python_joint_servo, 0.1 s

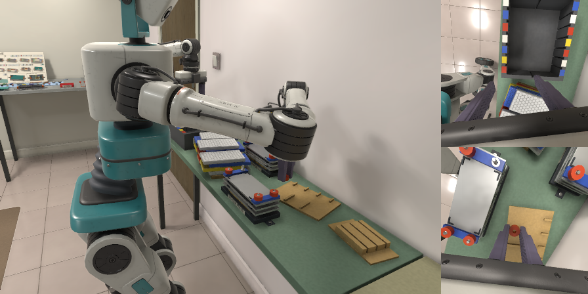R joints 78 38 -79 98 -99 95 -52, 472 -168 84, 0 0 -100, 93 36 0, 23. L joints 92 85 -77 134 100 -101 -19, 301 335 176, 0 0 -100, 94 35 0, 91. Torso joints 346. Base. Camera 1 -863 500, 32 87 -37, 94 -33 2
right.servo_j([1.356, 0.658, -1.374, 1.719, -1.731, 1.659, -0.904])
right.gripper.move(0.023)
left.servo_j([1.601, 1.478, -1.342, 2.339, 1.753, -1.758, -0.333])
left.gripper.move(0.091)
torso.move(0.346)
base.move(0.000, 0.000, 0.000)

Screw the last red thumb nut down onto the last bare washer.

right.servo_j([1.424, 0.652, -1.335, 1.730, -1.666, 1.732, -0.938])
right.gripper.move(0.018)
